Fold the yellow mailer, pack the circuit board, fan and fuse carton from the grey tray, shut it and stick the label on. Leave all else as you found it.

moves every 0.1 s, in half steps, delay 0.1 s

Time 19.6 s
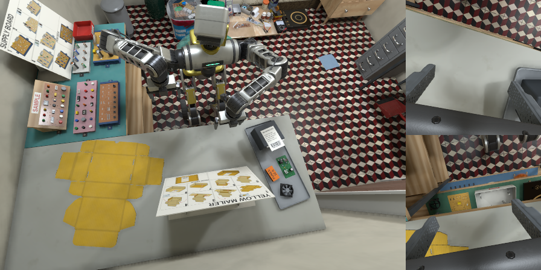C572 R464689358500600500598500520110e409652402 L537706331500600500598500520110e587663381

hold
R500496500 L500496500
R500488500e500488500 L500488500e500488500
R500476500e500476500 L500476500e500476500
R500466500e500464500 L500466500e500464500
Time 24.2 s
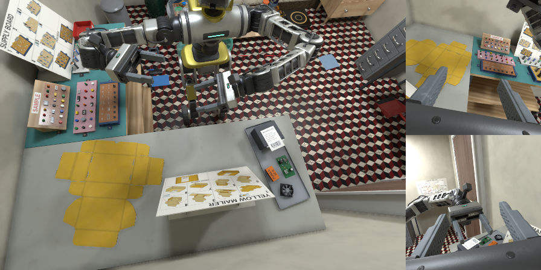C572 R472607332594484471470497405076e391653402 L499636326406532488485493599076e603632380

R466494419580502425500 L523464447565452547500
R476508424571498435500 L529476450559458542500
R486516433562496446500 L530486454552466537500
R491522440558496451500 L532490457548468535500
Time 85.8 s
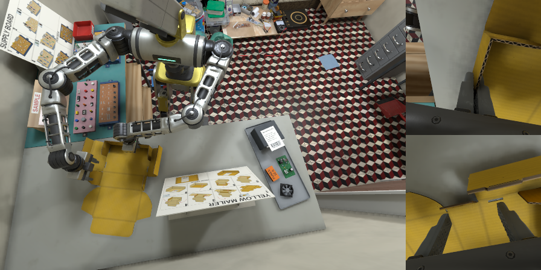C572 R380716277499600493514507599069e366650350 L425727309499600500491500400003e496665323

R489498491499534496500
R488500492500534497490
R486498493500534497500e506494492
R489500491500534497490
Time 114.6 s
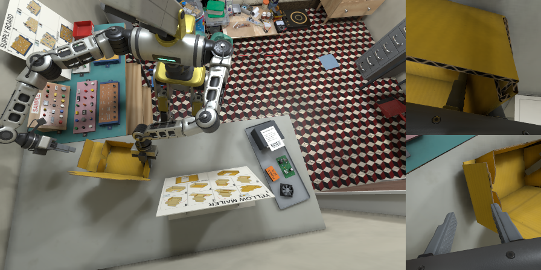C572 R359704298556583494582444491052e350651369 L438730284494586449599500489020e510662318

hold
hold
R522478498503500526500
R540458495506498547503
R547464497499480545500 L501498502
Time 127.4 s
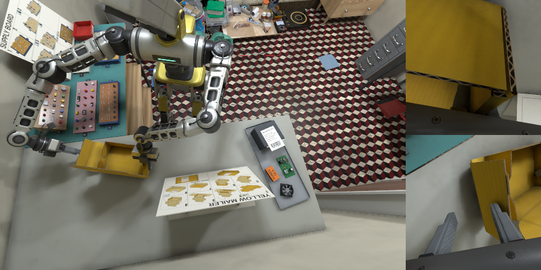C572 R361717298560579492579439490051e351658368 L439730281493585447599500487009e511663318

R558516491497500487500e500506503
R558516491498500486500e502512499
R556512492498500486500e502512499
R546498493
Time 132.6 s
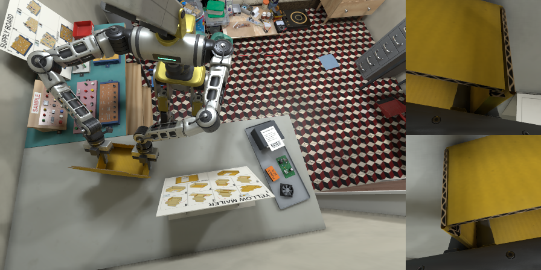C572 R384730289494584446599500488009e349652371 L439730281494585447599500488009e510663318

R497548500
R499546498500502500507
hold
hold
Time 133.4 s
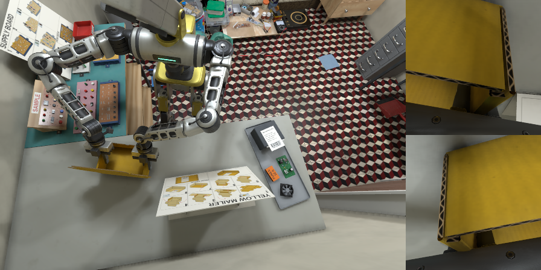C572 R384731289494585448599500488010e350653370 L439730281494585447599500489009e511663318

R502474499 L501480502
R511462501 L510466502
R524454501 L524456504
R544444502497498500500e506474492 L543446508e545460491
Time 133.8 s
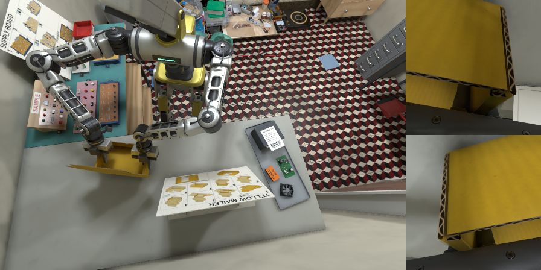C572 R386725290494585448599500488009e349651371 L440725282494585447599500489009e512661317

R559440505e511468485 L559442511502498499500
R573442506 L574444514
R583448506499498498500 L582448514503498500500
R586452506 L585454515503498500500
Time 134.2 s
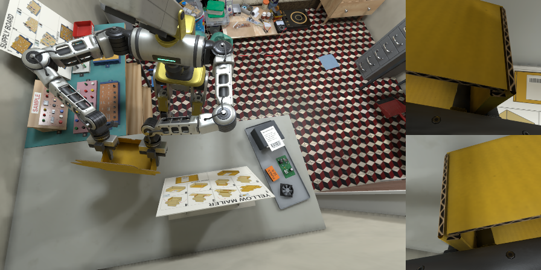C572 R399713291494585448599500490009e352645368 L454713284494584446599500490009e525653316

R582456507497498500500 L582458514503498500500e582468514
R572464505497498500500 L573466512
R561472504497498500500e531478469 L561474511502498499500
R544482502497498500500 L543482508
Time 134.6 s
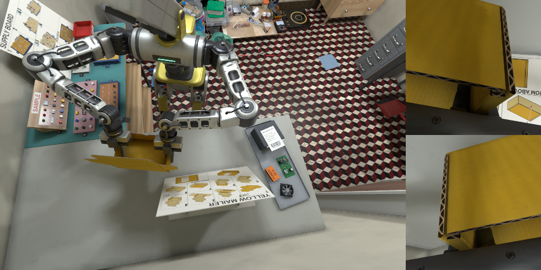C572 R416704293495585448600500491009e359640360 L471704286495584446600501492009e543647319

R528488502 L529488507
R514496501 L514496504504500499500
R504498499
hold
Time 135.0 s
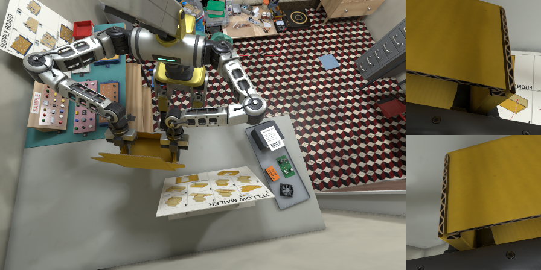C572 R421702293496585448600500492009e363638356 L476702287495584446600501492009e550645321

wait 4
L501500502
hold
hold
hold
B500500501
B500500505
B500500511
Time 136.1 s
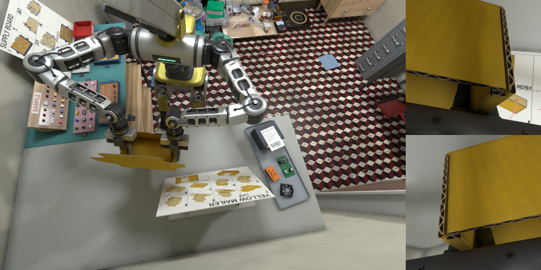C572 R422702293496585448600500492009e363638356 L476702287496584446600501493009e550645321

B500500517
B500500522
R502500499 B500500528
L501500502 B500500534
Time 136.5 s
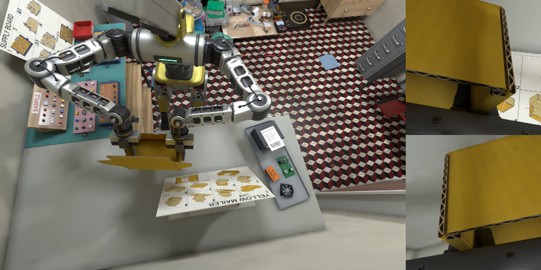C572 R428702290499585448600500498009e365638351 L483702288499584446600501498009e554645325

L501500502504500499500 B500500539
R502498499496500501500 B500500544
B500500548
B500500553
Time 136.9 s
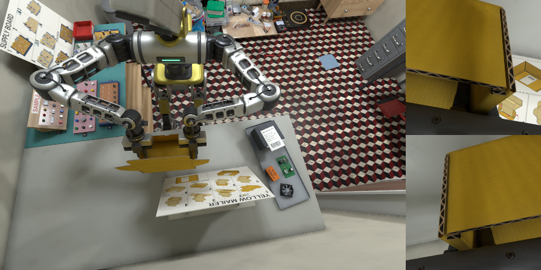C572 R444702286505585448599500510009e373638339 L499701290505585447599500511009e564645335

B500500558
L501500502 B500500562
R502500499 B500500566
B500500570
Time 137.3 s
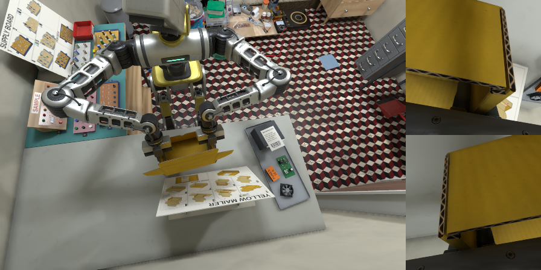C572 R466702283514585449596500528009e387638323 L520701297515585449596500528009e575645352

B500500573
R502498499 L500502503 B500500576
B500500578
B500500580
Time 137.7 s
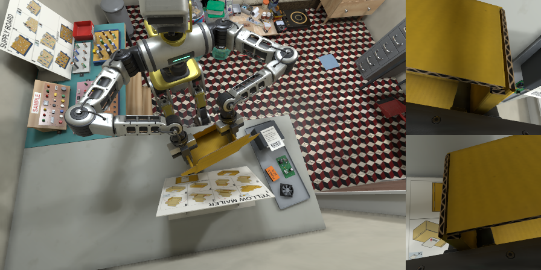C572 R495702285525585454587500549009e408638307 L544702311526585453587500549009e586645376

B500500582
L498500501503500500500 B500500584
B500500585
B500500586
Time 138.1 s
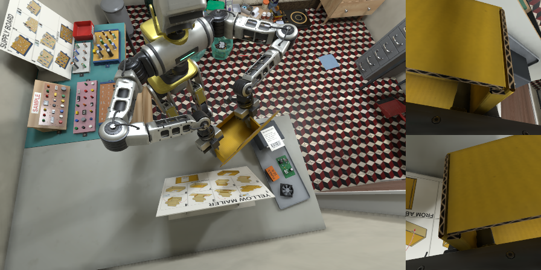C572 R526702295536585462572501569009e436638294 L567702332537585461572500569009e591645405

B500500587
B500500586
L498500501503500500500 B500500585
B500500585
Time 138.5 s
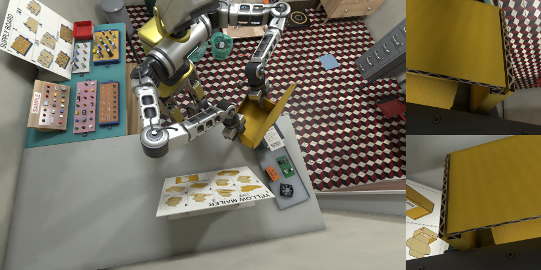C572 R554702313545585472552501585009e468638289 L584702359545585472552500586009e588645436

B500500584
B500500582
B500500580
B500500578
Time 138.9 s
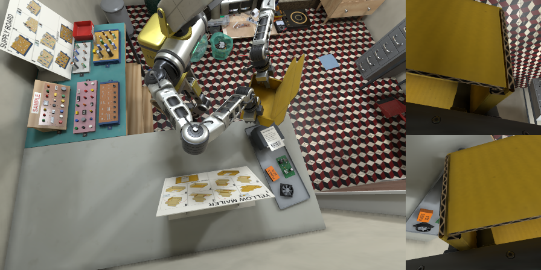C572 R576702337550585484529501596009e498638292 L594702389551585485529500596009e578645465

B500500575
B500500571
B500500568
L499500498 B500500565
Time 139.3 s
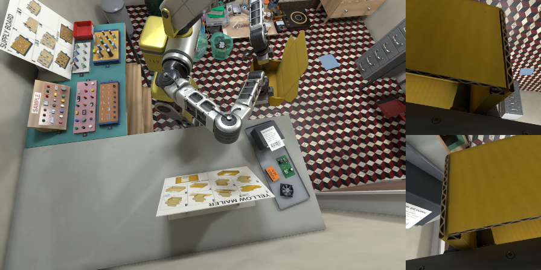C572 R590702362553585496507501600009e525638301 L595702417553585497507500600009e563645487

B500500561
B500500557
B500500552
L499500498501502502500 B500500547
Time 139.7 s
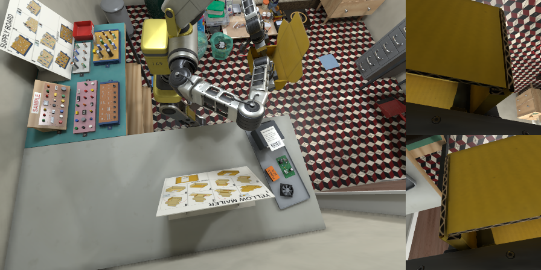C572 R597702384553585505489501599009e544638313 L592702439553585506489500599009e547645503

R502500499 B500500542
B500500537
B500500532
B500500527
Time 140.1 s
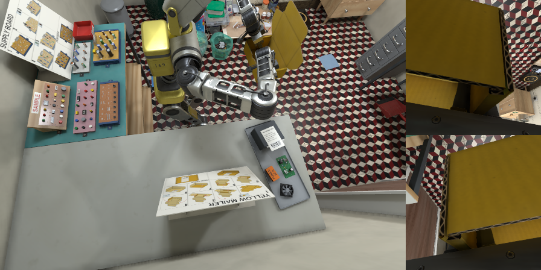C572 R599702399552585512477501597009e556638323 L588702453552584513477499597009e535645512

R500498497 B500500521
L500500497 B500500515
B500500509
hold
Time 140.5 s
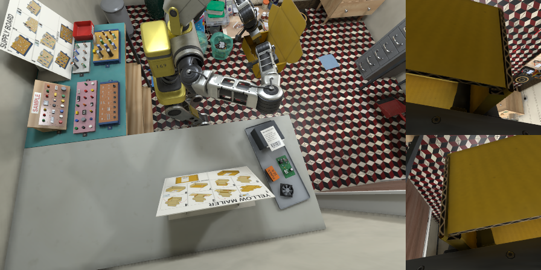C572 R600702407551585515471500596009e562638329 L585701460551584516471499596009e528645516

hold
hold
R500500500 L500500500 B503500500
B511500499
B523500497
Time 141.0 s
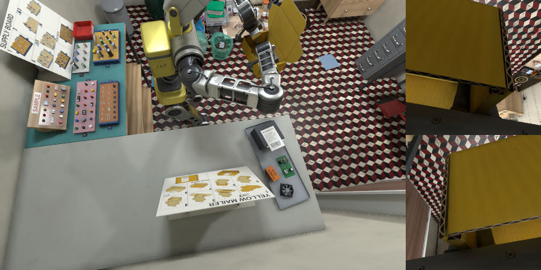C572 R600702407551585515471500596009e563638329 L586701460551584516471499596009e528645516

B535500494
B546500492
B554499491
B560499491
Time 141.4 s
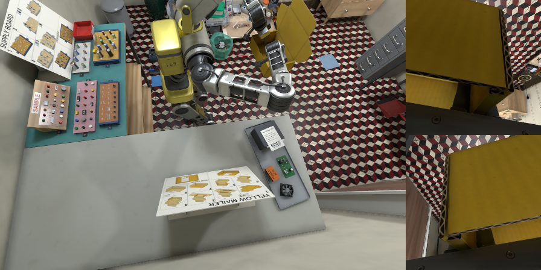C572 R613702408551585514473500596009e575638331 L600701461552584515473499596009e543645518

B564499490
B565500490
B564500490
B560500490
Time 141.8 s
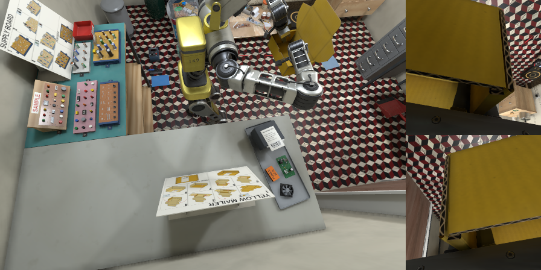C572 R640702409552585513476500597009e599638333 L628701463552584514476499597009e573645522

B554499491
B545499493
B536500494
B525500496
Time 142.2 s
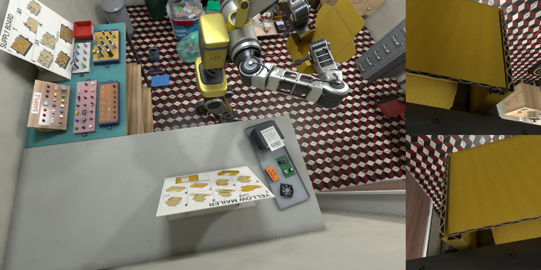C572 R664702410552585511478500598009e620638335 L653702464552585512478499598009e599645524

B512500498
B502500498
B499500494
B499500489
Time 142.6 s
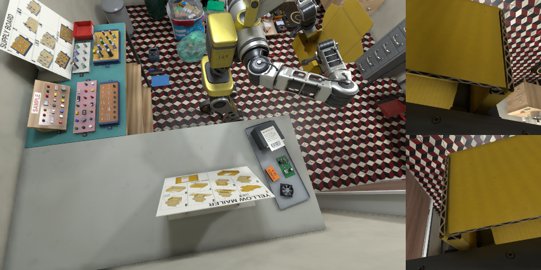C572 R670702410552585511479500598009e626638336 L660702464552585512479499598009e607645525

B500500483
B501500477
R499498498 L499500498 B501500472
B501500466
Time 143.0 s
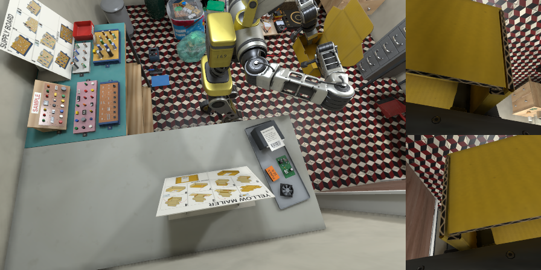C572 R669702404553585508484500599009e622638332 L661701458553584509484499599009e611645521

B500500461
B500500456
L499500498 B500500451
B500500446
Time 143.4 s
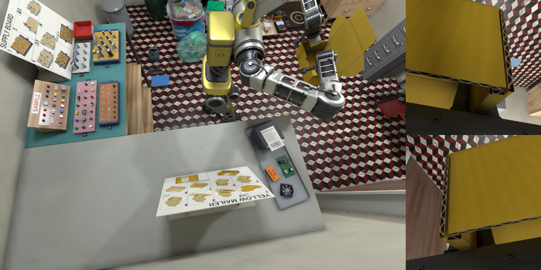C572 R665702389553585502496500600009e610638323 L665701444553584503495499600009e622645513

R502500499 B500500442
B500500438
B500500434
B500500431
